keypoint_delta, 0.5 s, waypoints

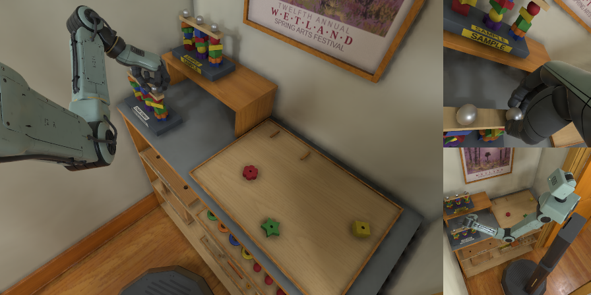R -234 501 697, 3 100 1, 98 -3 19, 20, tips 20 36 149, 32 75 150, 7 76 150, -13 52 68. Base. Camera 678, 0 76 64, 100 0 0

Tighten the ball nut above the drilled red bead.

R501500498505500475491500530t500496500i500503500m500504500r500500500 B500500500
